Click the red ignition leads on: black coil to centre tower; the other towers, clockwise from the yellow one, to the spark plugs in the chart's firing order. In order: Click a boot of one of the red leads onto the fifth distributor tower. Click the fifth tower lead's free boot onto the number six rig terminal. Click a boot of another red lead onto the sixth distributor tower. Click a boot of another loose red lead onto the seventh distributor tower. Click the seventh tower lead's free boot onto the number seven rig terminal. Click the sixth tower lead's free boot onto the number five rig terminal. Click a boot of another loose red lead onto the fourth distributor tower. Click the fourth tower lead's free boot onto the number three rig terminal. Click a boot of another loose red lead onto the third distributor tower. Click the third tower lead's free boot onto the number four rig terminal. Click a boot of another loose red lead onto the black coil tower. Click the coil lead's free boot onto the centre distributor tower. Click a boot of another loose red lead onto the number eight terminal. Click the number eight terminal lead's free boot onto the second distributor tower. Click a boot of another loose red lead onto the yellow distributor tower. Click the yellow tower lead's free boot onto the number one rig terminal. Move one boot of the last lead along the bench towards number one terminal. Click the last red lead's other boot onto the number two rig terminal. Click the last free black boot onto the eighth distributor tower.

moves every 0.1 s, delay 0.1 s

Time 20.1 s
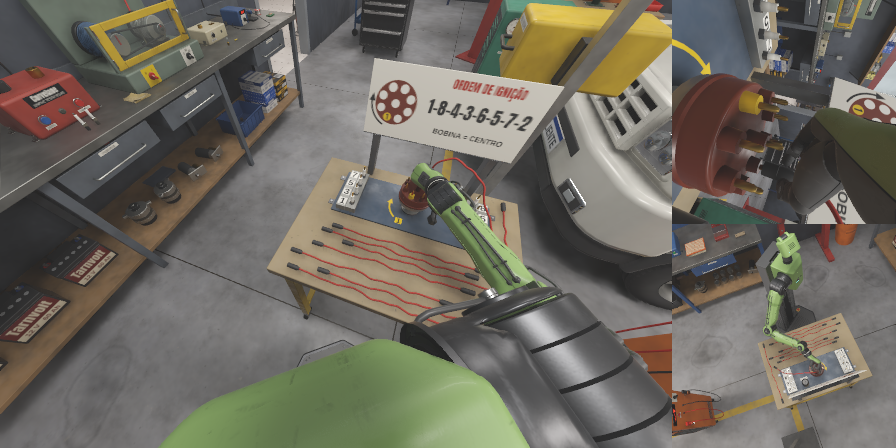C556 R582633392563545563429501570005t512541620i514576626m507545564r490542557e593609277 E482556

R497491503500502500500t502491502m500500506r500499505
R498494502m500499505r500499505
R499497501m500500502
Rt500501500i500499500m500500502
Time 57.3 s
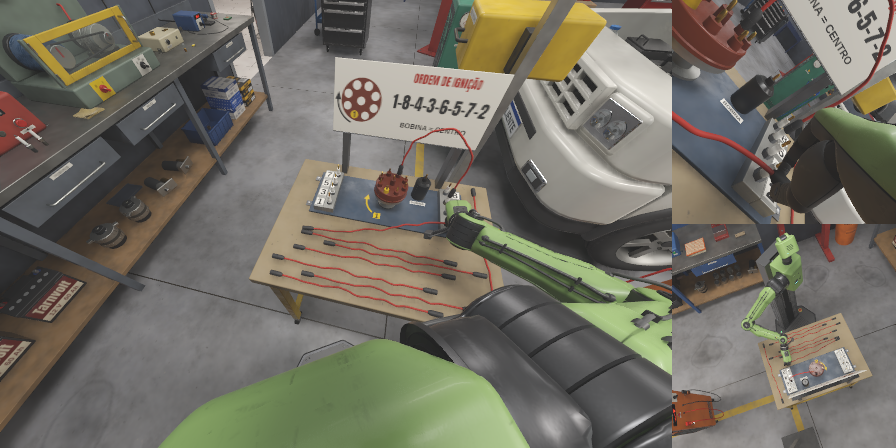C556 R594647353536592514518478596003t515534624i516560625m507545563r490543555e615585264 E482556

B459500500
B465500500
B481500500
hold
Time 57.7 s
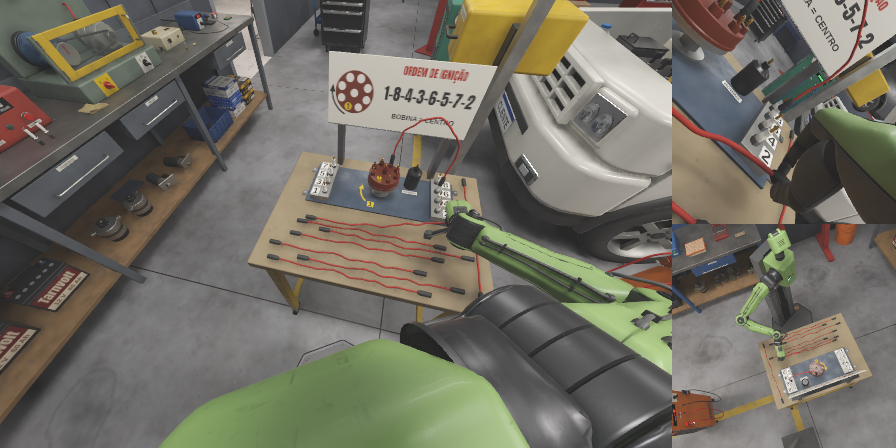C555 R594647354535592515518478596003t515534624i516560625m507545563r490543555e615585265 E482556

hold
hold
hold
hold
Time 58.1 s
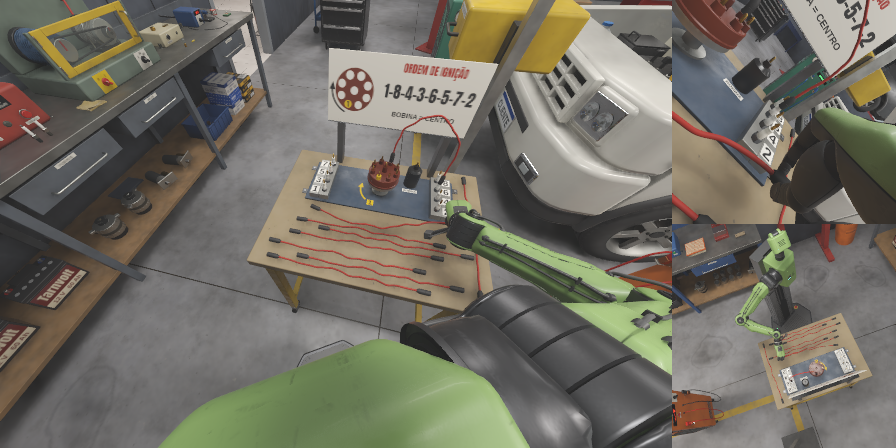C556 R594647353536592514518478596003t515534624i516560625m507545563r490543555e615584264 E482556

hold
hold
hold
hold
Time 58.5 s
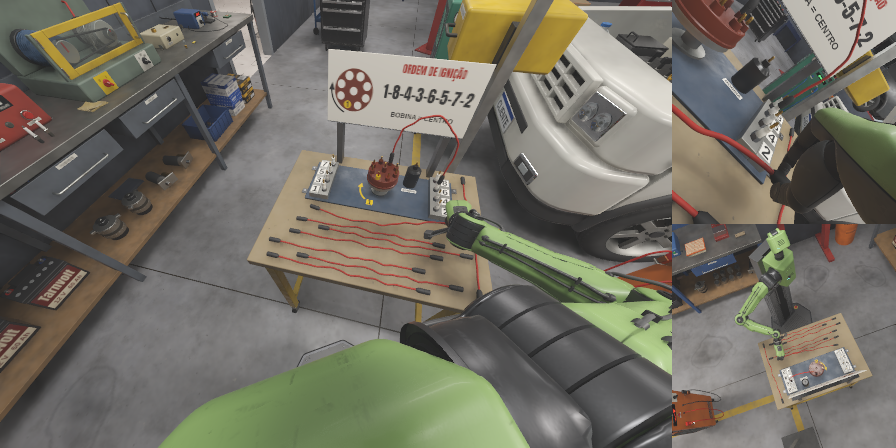C556 R594647353536592514518478596003t515534624i516560625m507545563r490543555e615585265 E482556

hold
R494496512506502508500
R487492526512505516500
R483489534515506522500
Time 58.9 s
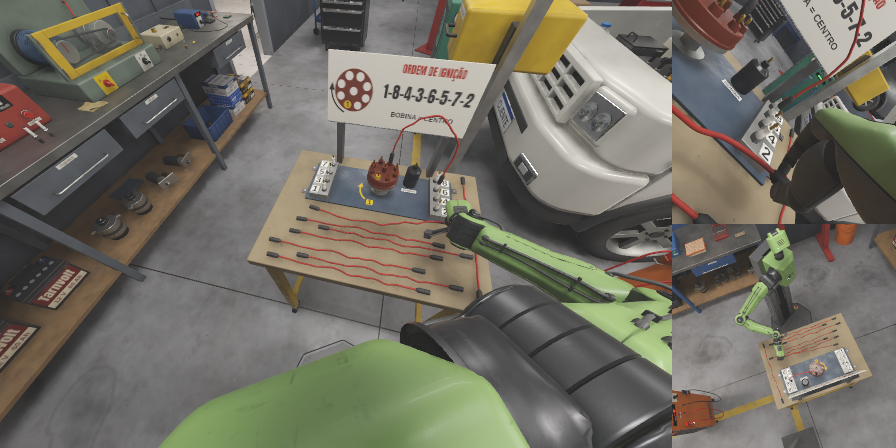C556 R593647355532593517520476595003t515534624i516560625m507545563r490543555e615585266 E482556

R482486536516507524500t502510497i501490497
R482482536516506525500t503513496i502488496
R481480536516506525500t502510497i501490497
R482478535515505525500t502509497i501491497
